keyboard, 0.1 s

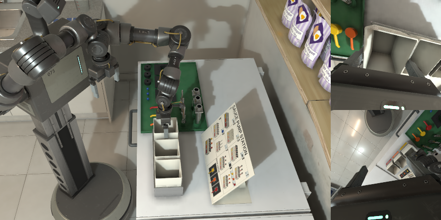R -235 892 944, 0 100 0, 58 0 82, 110. L 3 1267 1035, 2 100 -7, 5 -7 -100, 104. Base. Camera 1434, 0 74 67, 100 0 0

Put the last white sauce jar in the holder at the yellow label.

L> f6 x7
